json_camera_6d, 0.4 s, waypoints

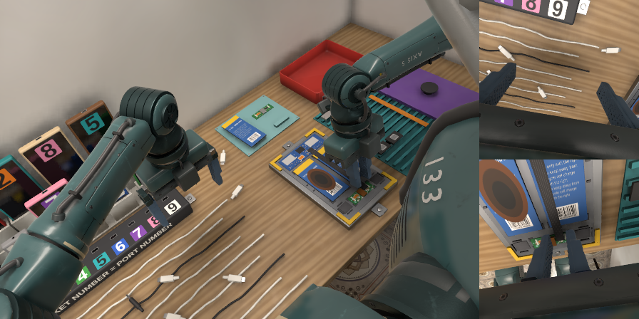R 238 33 734, 31 74 60, 76 -57 32, 20. L -87 67 657, 16 63 76, 76 -57 32, 110. Base. Camera 655, -16 -63 -76
{"right": {"position": [0.238, 0.033, 0.734], "rotation": [-0.576, -0.355, 0.737, 0.758, -0.571, 0.317], "gripper": 0.020}, "left": {"position": [-0.087, 0.067, 0.657], "rotation": [-0.633, -0.523, 0.571, 0.757, -0.572, 0.316], "gripper": 0.110}, "base": [0.000, 0.000, 0.000]}

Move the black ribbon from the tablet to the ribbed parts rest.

{"right": {"position": [0.239, 0.040, 0.743], "rotation": [-0.576, -0.355, 0.736, 0.758, -0.570, 0.318], "gripper": 0.020}, "left": {"position": [-0.087, 0.067, 0.657], "rotation": [-0.633, -0.523, 0.571, 0.757, -0.572, 0.316], "gripper": 0.110}, "base": [0.000, 0.000, 0.000]}
